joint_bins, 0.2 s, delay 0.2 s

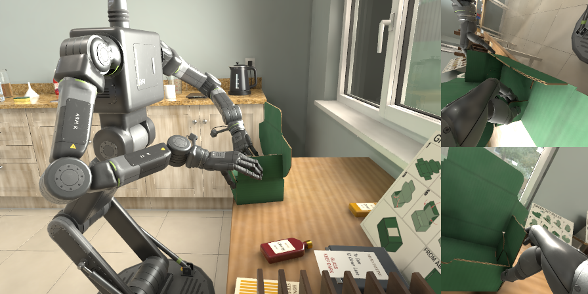R joints 5 38 -50 122 -33 -49 82, 403 -101 850, 50 27 -82, 86 -2 52, 78, tips 15 3 126, 21 93 127, 4 98 125, -13 96 121, -28 97 106. L joints 43 56 -80 114 43 -31 -33, 392 146 798, 52 6 -86, -1 100 6, 0, tips 16 -41 124, 21 -54 125, 8 -51 125, -12 -48 120, -28 -50 110. Torso joints 339. Base. Camera 525 -955 1216, -21 93 -29, 98 21 -3

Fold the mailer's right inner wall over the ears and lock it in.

128 128 128 128 128 128 128 236 128 128 128 128 128 128 128 128 128 128 128 128 128 128 128 128 128 128 128 128 128 128 0 128 128 128 128 128 128 128 128 128 128 128 128 128 128 128 128 128 128 128
